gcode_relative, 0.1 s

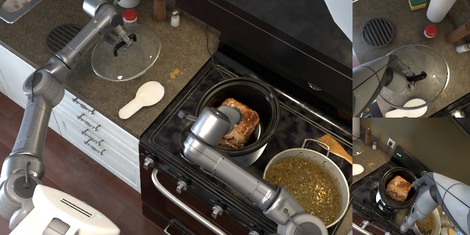R 591 -78 348, 0 0 -100, 100 0 0, 104, tips 9 -10 133, 25 112 135, 7 113 135, -11 113 131. L 806 456 156, 24 -71 -66, -6 -69 72, 0, tips 18 -46 132, 26 -57 135, 6 -51 132, -11 -52 130. Camera -30 -301 1487, 44 27 -86, 59 -81 5

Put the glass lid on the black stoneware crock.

T1 G91 G1 X-0.8 Y-2.5 Z-0.1
T2 G91 G1 X-0.4 Y-1.7 Z0.9
T2 M100 (thumb) 0.0 -0.9 0.1
